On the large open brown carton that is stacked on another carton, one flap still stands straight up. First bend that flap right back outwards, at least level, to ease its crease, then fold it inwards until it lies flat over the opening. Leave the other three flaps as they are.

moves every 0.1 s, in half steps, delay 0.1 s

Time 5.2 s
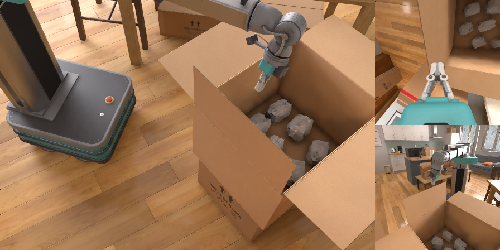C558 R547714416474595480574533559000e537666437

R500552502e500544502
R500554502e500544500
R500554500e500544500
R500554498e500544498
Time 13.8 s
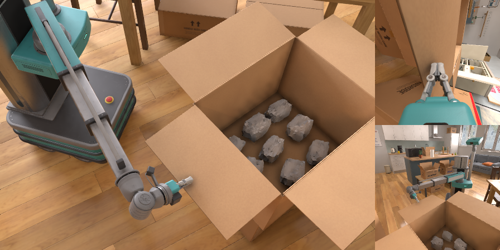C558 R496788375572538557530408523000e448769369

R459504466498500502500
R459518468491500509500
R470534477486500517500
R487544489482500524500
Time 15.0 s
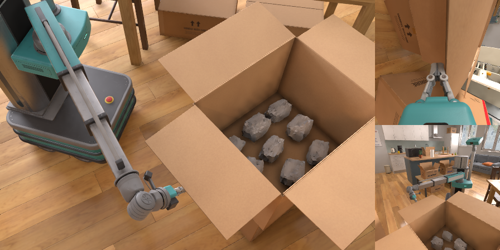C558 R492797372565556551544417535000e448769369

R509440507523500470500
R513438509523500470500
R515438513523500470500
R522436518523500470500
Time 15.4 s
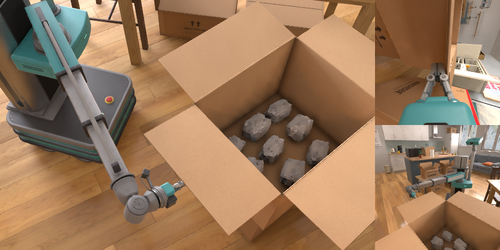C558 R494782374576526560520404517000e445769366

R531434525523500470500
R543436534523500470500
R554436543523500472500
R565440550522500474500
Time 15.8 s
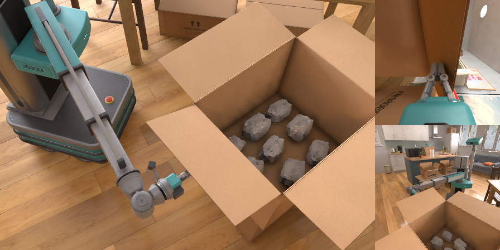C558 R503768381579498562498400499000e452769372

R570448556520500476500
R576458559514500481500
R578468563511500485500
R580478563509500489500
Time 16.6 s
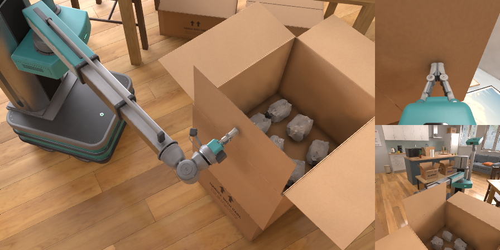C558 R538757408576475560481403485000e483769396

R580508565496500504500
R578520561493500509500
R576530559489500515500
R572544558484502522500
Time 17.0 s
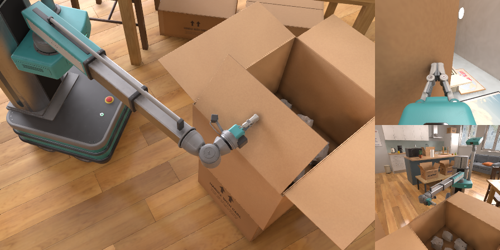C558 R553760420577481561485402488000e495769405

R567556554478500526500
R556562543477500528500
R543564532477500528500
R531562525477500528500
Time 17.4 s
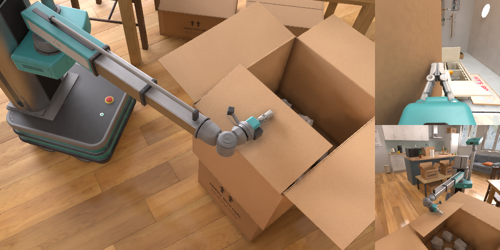C558 R567772431578506562505400504000e507769415

R520556516480500526500
R511540509486500519500
R504524504491500511500
R500512502495500507500
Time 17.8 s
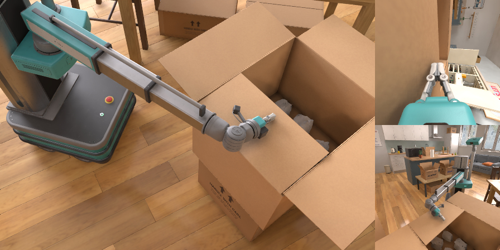C558 R571783434575528560522404518000e514769419

R500504500
R498492498504500496500
R493480495507500491500
R489476493509500489500
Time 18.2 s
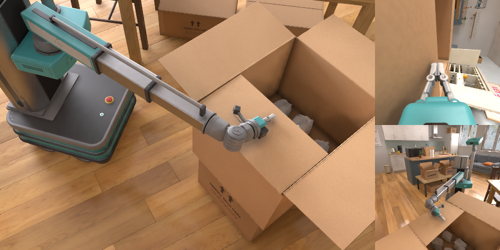C558 R570782434576525560520403516000e513769419

R489476493509500489500
R493484495
hold
hold
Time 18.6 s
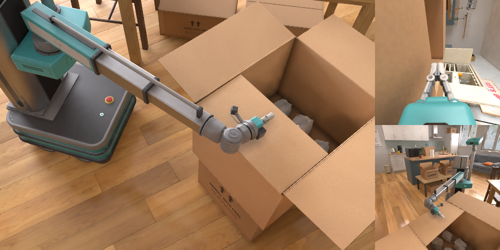C558 R569779433577519561515402512000e511769417

hold
R489488493503500494540
R478474484509500487540
R459460468514500483540
R444450455518500478540
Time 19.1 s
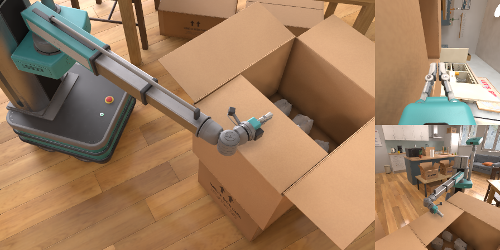C558 R565775430578511562509401507006e509769416

R431448446520500476540
R426452443516500478540
R426458443514500481540
R424464443512500483535
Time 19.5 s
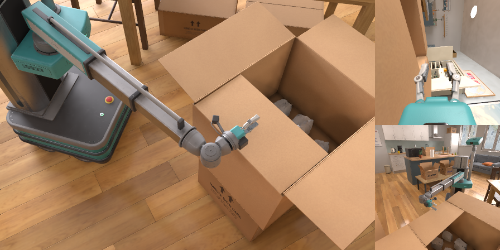C558 R548764417578488562491401493044e492769403

R422472439511500487500
R422480437507500491500
R422486437505500493500
R422492439
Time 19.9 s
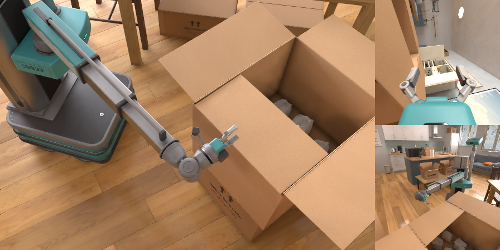C558 R531759403577479560483402487070e477769392

R422496439502500498500
R424496441
R441498453
R461498470
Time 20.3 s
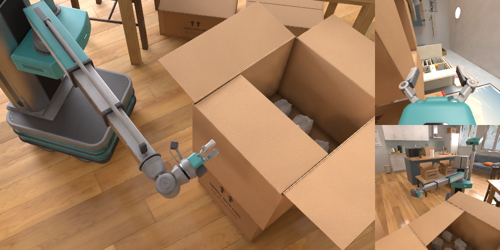C558 R516758391577478560482403486070e465769383

R480500484
hold
hold
hold
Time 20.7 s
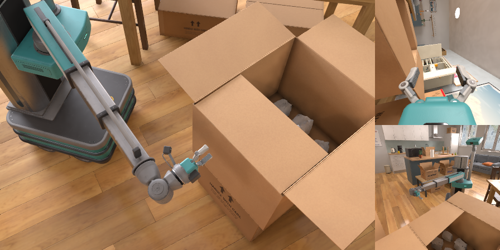C558 R512758388577478560482403486070e460769379

hold
hold
hold
hold
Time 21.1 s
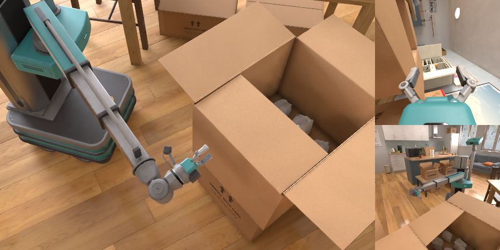C558 R512758388577478560482403486070e460769379

hold
hold
hold
hold
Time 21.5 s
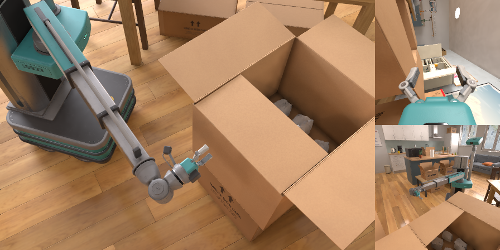C558 R512758388577478560482403486070e461769379

done
